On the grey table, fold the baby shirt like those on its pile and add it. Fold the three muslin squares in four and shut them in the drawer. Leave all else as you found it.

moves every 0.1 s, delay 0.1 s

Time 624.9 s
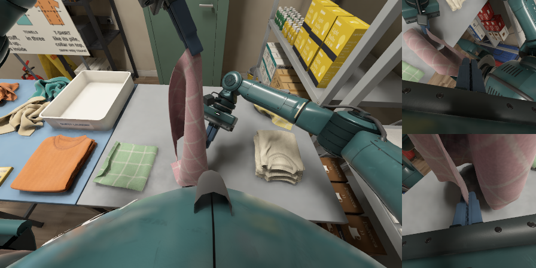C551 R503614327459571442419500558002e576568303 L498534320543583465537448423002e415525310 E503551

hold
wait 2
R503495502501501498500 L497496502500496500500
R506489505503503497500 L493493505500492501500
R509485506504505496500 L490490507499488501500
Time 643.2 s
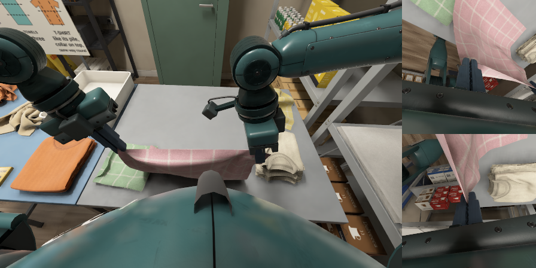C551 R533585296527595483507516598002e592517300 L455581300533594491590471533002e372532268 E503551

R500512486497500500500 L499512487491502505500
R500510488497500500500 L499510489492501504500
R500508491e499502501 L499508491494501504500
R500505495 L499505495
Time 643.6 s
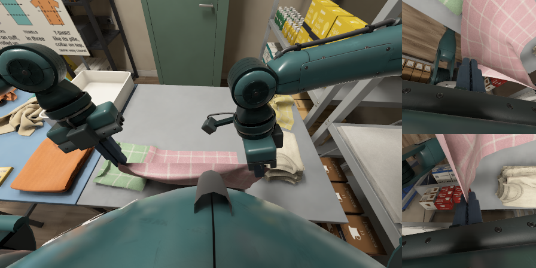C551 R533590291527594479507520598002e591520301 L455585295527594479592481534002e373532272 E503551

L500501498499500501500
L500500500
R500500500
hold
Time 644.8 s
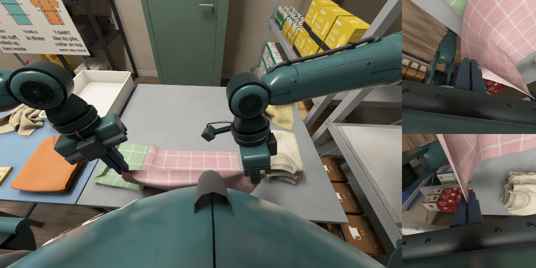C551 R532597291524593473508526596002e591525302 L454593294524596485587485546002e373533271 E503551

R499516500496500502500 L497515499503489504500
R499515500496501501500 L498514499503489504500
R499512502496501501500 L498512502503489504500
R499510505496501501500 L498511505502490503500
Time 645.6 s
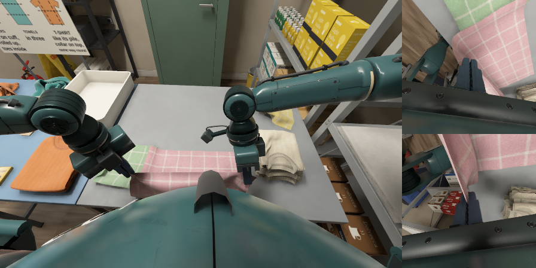C551 R531607296520590461509538592002e589534304 L453603300518598500570487571002e374536273 E503551

R498508519495500501500e495507503 L498509522502489503500
R499508520496500502500e494506503 L498509523503489504500
R500508520496501501500e493505503 L498509522503489504500
R500509519496501501500 L498510521503489503500
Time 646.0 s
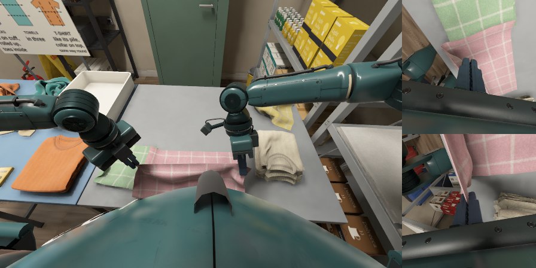C551 R530611304518587455509545589002e586538306 L452607309513599506558488581002e377536279 E503551

R499511518496501501500 L498512521505490500500
R499512518496500501500 L498513521506490497500
R500514519496500501500 L498515522507490495500
R500515520497501501500 L498517522508491494500
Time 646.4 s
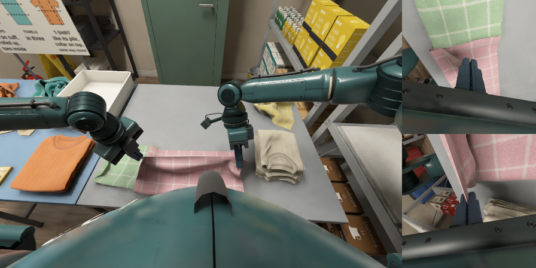C551 R530616312517584449509550586002e582542307 L452613318515598516545479587002e377539280 E503551

R499516521497501501500 L499518523508491495500
R499516521497500501500 L499518523507490495500
R500516521497500501500 L499518523507491495500e501507502
R500516520497501501500 L498518522507491495500e503508503
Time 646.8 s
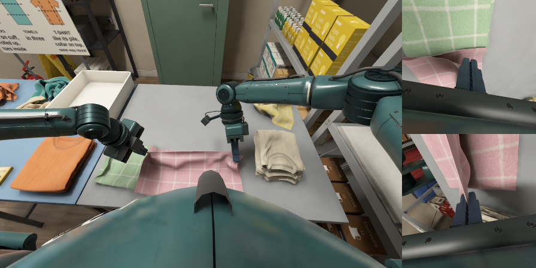C551 R529623321515582445509555583002e575549308 L452621327520594528531467589002e378543280 E503551

R500515518498501501500 L498516520507492496500e503509503
R500514516498500501500 L499515518506493496500e504509504
R500512514498500500500 L499512516505494496500
R500509512498500500500 L498510513504494497500
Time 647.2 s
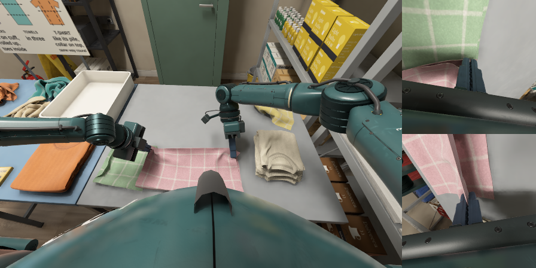C551 R529630328514580441509558581002e567555309 L451628336523589539518457588002e379546282 E503551

R500505507 L498505508
hold
hold
L500500501
R501499500500500500515 L499500501501500500514
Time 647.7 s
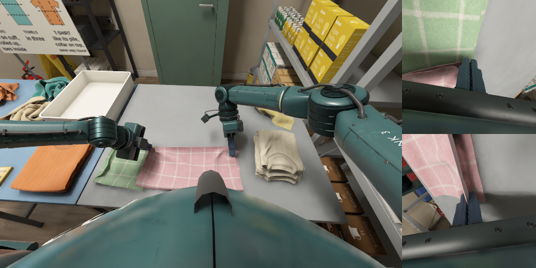C551 R529631329514579441509559581002e565556309 L451628337522589541516456588002e379547282 E503551

R500499500500500500506 L499500501501500500506
R500499500500500500509 L500499500500500500503
hold
R500499500500500500514 L500498501500500500510
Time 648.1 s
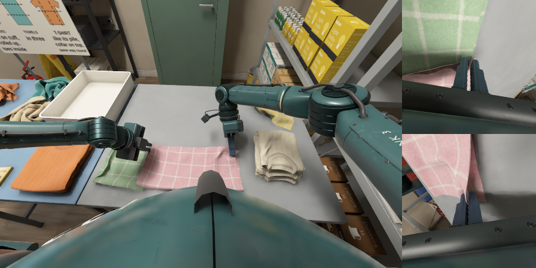C551 R529630329514579441509558581003e565556309 L451628337522588541516455588010e379547282 E503551

hold
R500499501 L499498500
R500498505501500500500 L496497501
R500498509503500501504 L493496502499500501504
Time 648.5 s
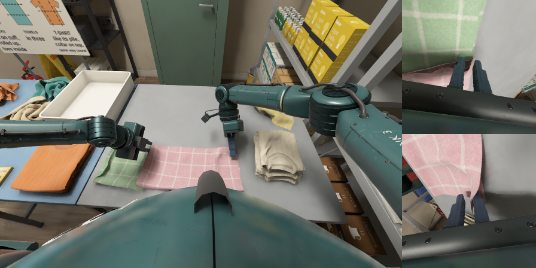C551 R529630330514580441509558581016e565556309 L450628337522588541516455588016e379547281 E503551

R500497515506500501500 L490495503497501501500
R501496518508500501500 L489495504496502501500
R500495517510500502500 L489494506496503501500
R501494514511500502506e511484502 L492492506495503501507
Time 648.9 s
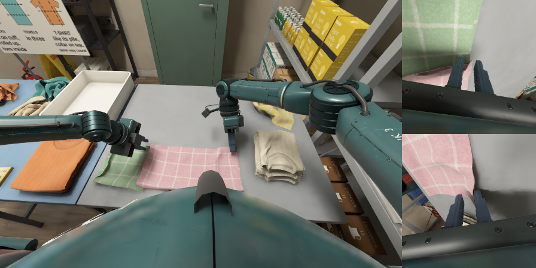C551 R530628337512586451507549587020e566553309 L446625339522591536519460590020e378544280 E503551

R501489510511503501500e516481501 L496487508495504503500
R501485506511505501505 L500483510494507505504
R501479503512507501500 L504479513493509507500
R501474503513508501504 L506475514492510508504
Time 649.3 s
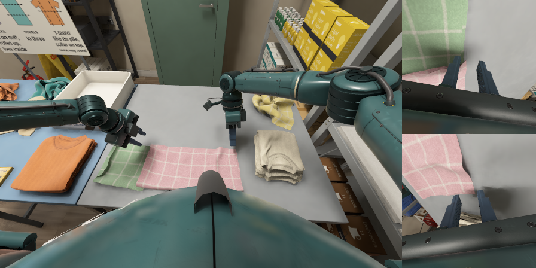C551 R530623340509593464511535593031e575545309 L445620342520594527528468591031e380540284 E503551

R501472502514508501500 L507475514492511509500
R502474500513508501500 L508478513492511508500
R505475494511511500500e525476490 L512480514494512507500
R510476486508514500504e528478487 L516484513495513506504
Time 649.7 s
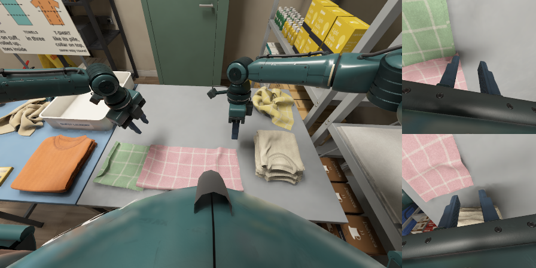C551 R530612340504598482523516596035e586534306 L448609348512598513546483587035e389535294 E503551

R517476476507516500500e535478481 L522486512496513506500
R523476468506517500500 L527486512496513505500
R525478464506517500500 L529487512496513505500e533491522
R524480463506515500503 L528489511496512505503e535492521
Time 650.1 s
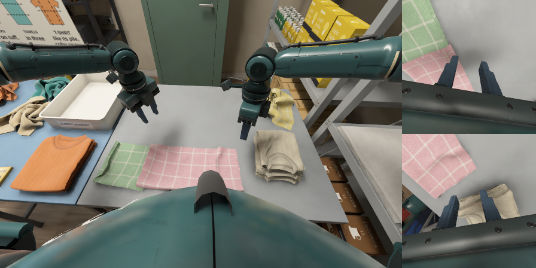C551 R538601329501600493545506589039e602525296 L458603353506600505563493577039e402531304 E503551

R521483467505513500500 L525491509497510504500e530495516
R502500502500500500500 L499500499500499500500
L491504496
L493504498501497499500
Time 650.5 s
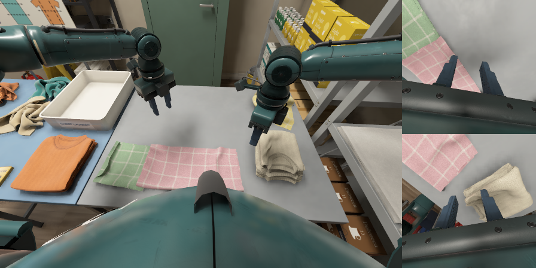C551 R541599324501600496551503586042e606524293 L463601355503600502568497573042e406531306 E503551

R501501500
hold
hold
E486494
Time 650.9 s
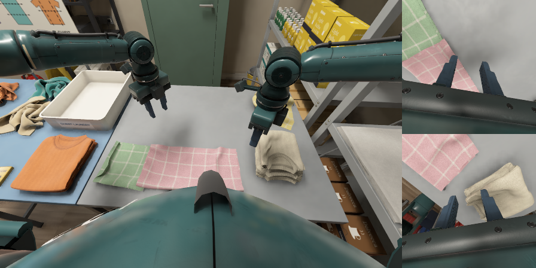C551 R541599324501600496551503586042e606524294 L463601355503600503568496573042e406531306 E503551

E459483
E424468
E394455
E376447
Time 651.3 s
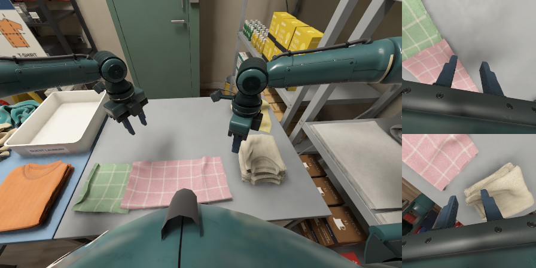C545 R516601330502600496528503596042e586527317 L433603340503600503547496588042e389533279 E488545

L501500501 E375446
E391453
E423467
hold
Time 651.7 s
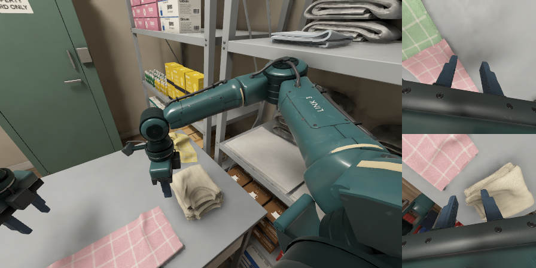C532 R465605324504600498478503597042e533531346 L387608292501600504498496600042e380538217 E459532

hold
hold
hold
hold
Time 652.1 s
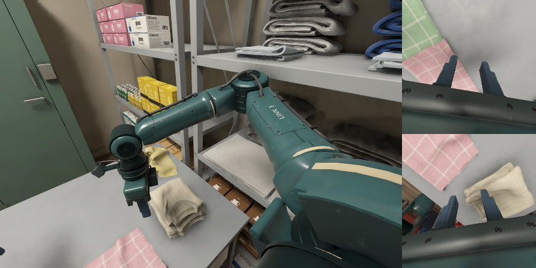C531 R462606322504600498474503597042e528531347 L385608288500600504495496600042e380538212 E457532

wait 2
Re501506501
Re503518503
Re504529504
Re506531504
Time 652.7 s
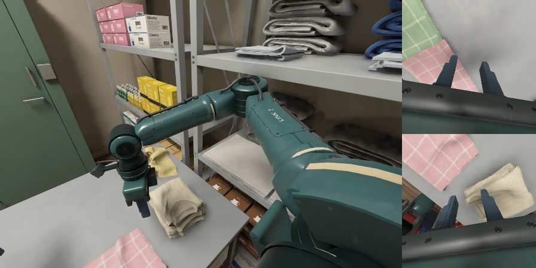C531 R462606322504600498474503596042e529535348 L385608288501600504495496600042e381538213 E457532

R500499502
hold
hold
R501500502
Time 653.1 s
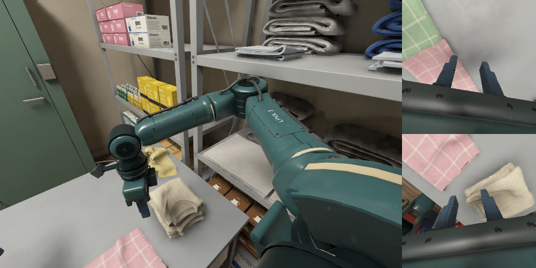C531 R462605322504600498474503596042e529535348 L385608288501600504495496600042e380538212 E457532

hold
R499501499
R496502497
R495503496
R495502495
hold
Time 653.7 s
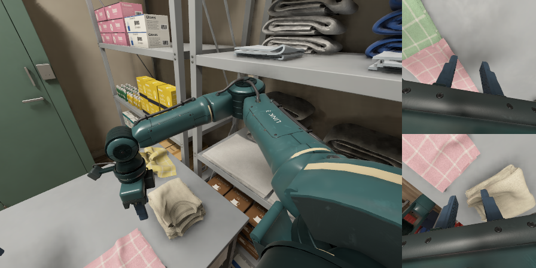C532 R460606320504600497474503596042e526536347 L385608287500600504495496600042e380538212 E457532

hold
R500500501
hold
R500500500 E506503
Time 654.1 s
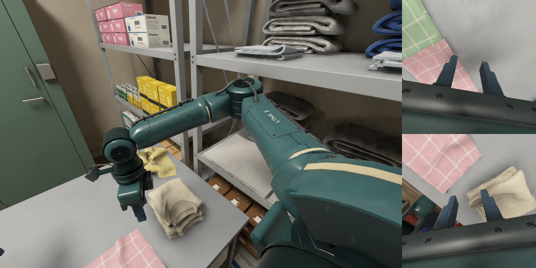C532 R459606320504600498474503596042e526536347 L385608287500600504495496600042e380538212 E457532

E526513
E558528
E591545
E614556
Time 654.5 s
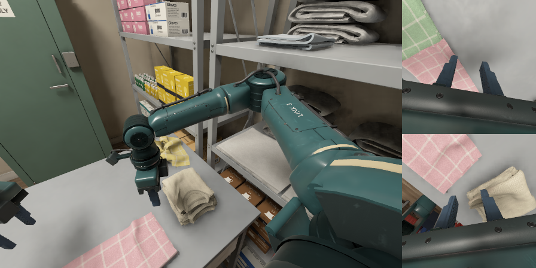C537 R478604326503600497493503600042e549533340 L399606309501600504514496599042e379536236 E468537

E621560
E611555
E584541
hold
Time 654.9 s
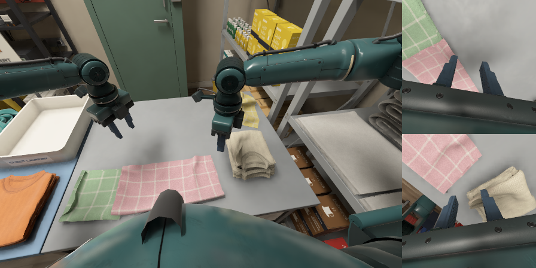C551 R526599328501600496540503592042e595529308 L447601349503600503558496581042e396531293 E496551

hold
hold
hold
hold
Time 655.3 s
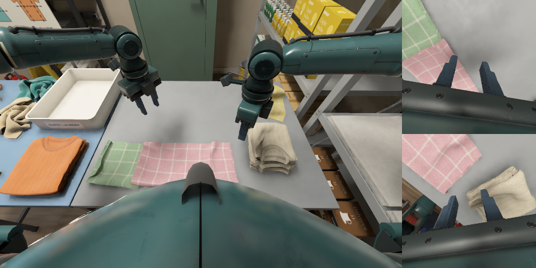C553 R533599326501600496547503588042e600528301 L456600353503600503564496577042e401530301 E500553

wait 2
B500501500
B500507500
B500515500
B500519500
B500517500
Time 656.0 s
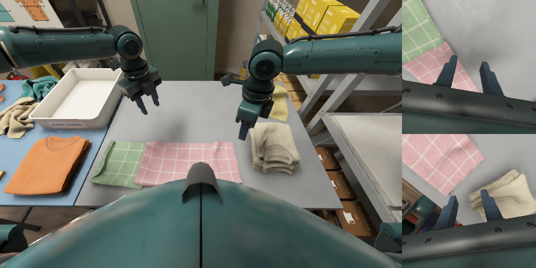C553 R533599326501600496547503588042e600528301 L456600353503600503564496577042e401530301 E500553

B500509500
hold
hold
hold
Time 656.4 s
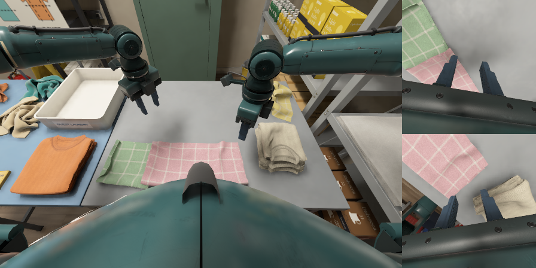C553 R533599326501600496547503588042e600528301 L456600353503600503564496577042e401530301 E500553

hold
hold
hold
R499503498501503500500 L507501498500502500500
R498506496502507501500 L515502496499505500500
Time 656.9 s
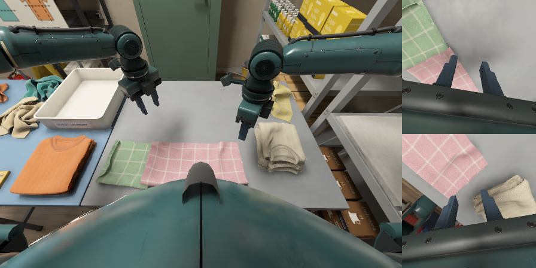C553 R533599326501600496547503588042e600528301 L456600353503600503564496577042e402530302 E500553

R498509494502510501500 L521503494499507500500
R497510493503511501500 L523503493499508500500
R496511492503513501500 L526503492498509501500
R496512492503514502500 L528503492498510501500
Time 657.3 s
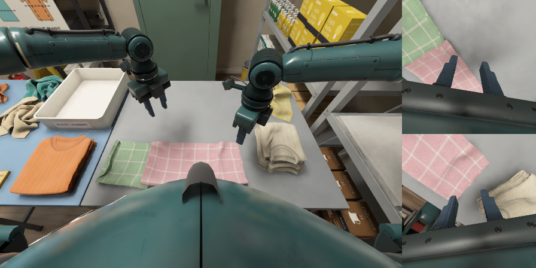C553 R531603323499600500562500578042e601530301 L467602350503600500573498568042e408532305 E500553

R497513492504515502500 L530504492498511500500e520500509
R496513491504515501500 L531504491498511500500
R496513490504515501500 L531504491498510500500
R496513491504515501500 L531504491499511500500
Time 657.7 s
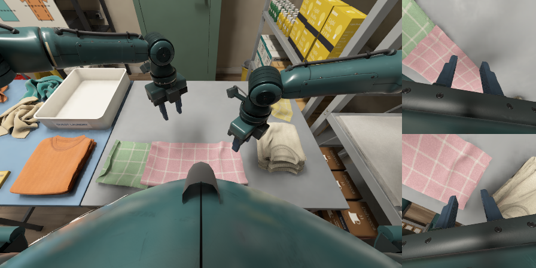C553 R530608320498600506576498565042e601533301 L479603347502600497582500557042e417532309 E500553

R496513492504514502500 L530504491499511500500
R496513492504514502500e498505502 L529503492499510500500
R496511492503513501500 L526503492498508500500
R496509493503511501500 L523503493498508501500e522499504
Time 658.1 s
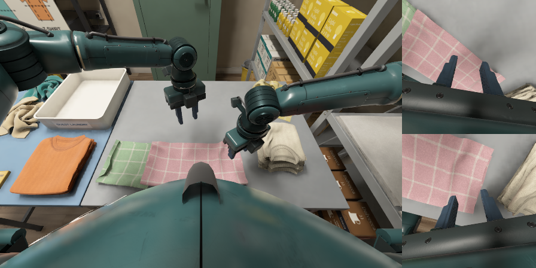C553 R528614316498599513589496545042e600535302 L493605343501600494590502543042e427534312 E500553

R498508494502509501500 L519503495499507501500e519498503
R499507496502507501500 L515502496500505500500e513500502
R499504498501504500500 L509501497e506503501
L503500499500501500500
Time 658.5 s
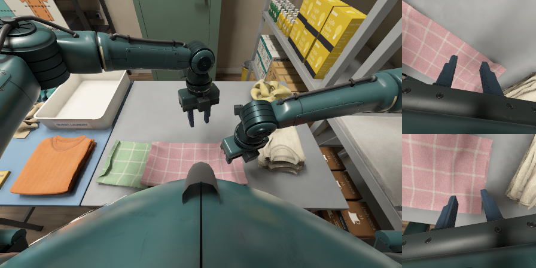C553 R527617314498599516594496535042e599538302 L499606341500600493593503535042e433534313 E500553

hold
hold
R501502497501503501500 L507505498500502500500
R503504494501505502500 L515510496499505500500
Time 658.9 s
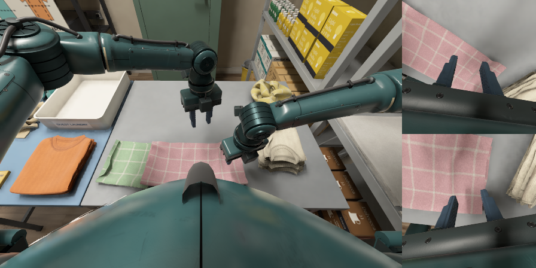C553 R527617314498599516594496535042e599538302 L500606341500600494594503535042e435535313 E500553

R505506492502506502500 L522514495499507500500
R506507491502508502500 L526516494500508500500
R505508490502509503500 L528517493500509501500
R506508489502509503500 L530519492499510501500e534511498
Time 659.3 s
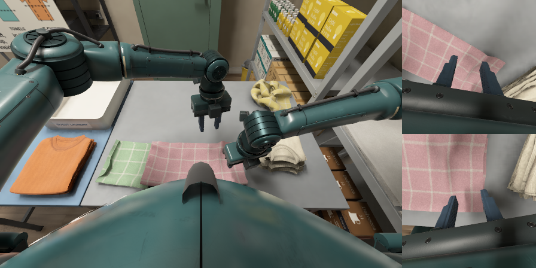C553 R529620310497598519597498524042e602542300 L510612339499600493597503524042e445540314 E500553

R506508489503509503500 L531519492499509500500
R506508489503509503500 L531519493500509500500
R506508489502509503500 L528517494500509500500
R505507491502508502500 L526515494500508500500
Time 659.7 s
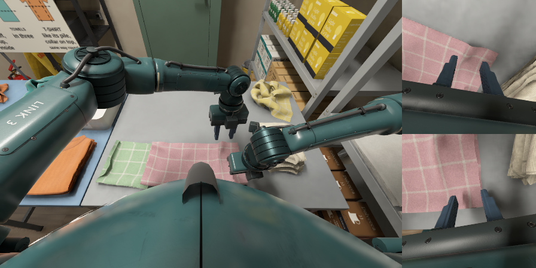C553 R532624305495597523599502511042e606546297 L523621336496600491599505510042e460547312 E500553

R504506492502507502500 L522513494500507500500
R503504494501505502500 L517511496500505501500
R502502497 L509506498500503500500
R500501499
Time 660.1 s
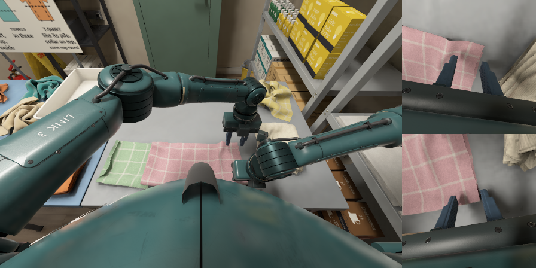C553 R534626302494597526600505502042e607549295 L531626334494599491600506501042e469551308 E500553

R500501499500500500500
R500500500
hold
hold
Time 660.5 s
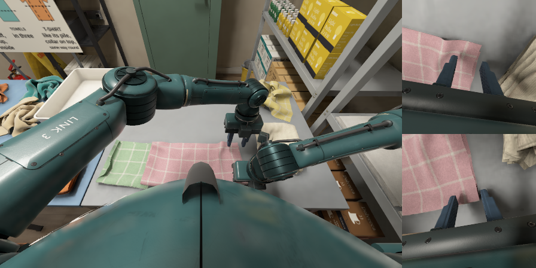C553 R534626302494597526600505502042e607549295 L531626333495600491600505501042e468551309 E500553

hold
L500500501
hold
hold
hold
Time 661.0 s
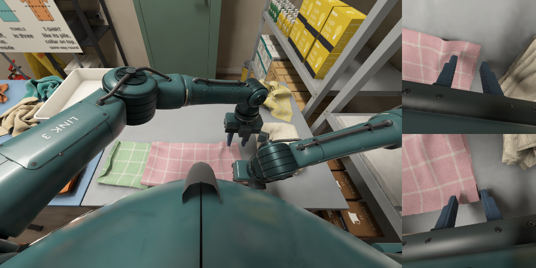C553 R534626302494597526600505502042e607549295 L531626334495600491600505501042e468551309 E500553

R500503500 L501503499
R501507500 L501506499
R501509500 L501509499
R501510500 L501510499
R501510500 L501510498
